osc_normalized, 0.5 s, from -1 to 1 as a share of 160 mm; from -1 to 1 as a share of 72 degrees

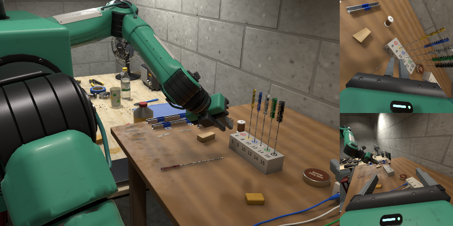R 555 -421 214, 56 83 -7, 83 -55 13, 110. L 613 -6 110, 75 -3 -67, 39 -79 48, 14. Camera 18 -623 488, 51 78 -38, 84 -54 1

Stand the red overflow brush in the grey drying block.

[0.000, 0.000, 0.000, 0.000, 0.000, 0.000, -1.00, -0.272, 0.027, -0.035, -0.415, 0.067, 0.420, 0.75]
